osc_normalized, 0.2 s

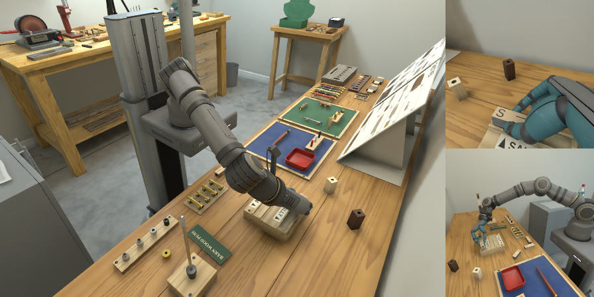R 598 -128 64, -15 67 -73, 98 0 -20, 6, tips 13 26 104, 13 52 105, 6 37 55. Base. Camera 725 -573 552, -51 61 -60, 77 64 -1

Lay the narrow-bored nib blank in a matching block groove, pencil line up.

[0.006, 0.002, -0.022, 0.000, 0.000, 0.000, 1.00, 0.000, 0.000, 0.000, 0.000, 0.000, 0.000, 0.000, 0.000, 0.000, 0.000, 0.000, 0.000]
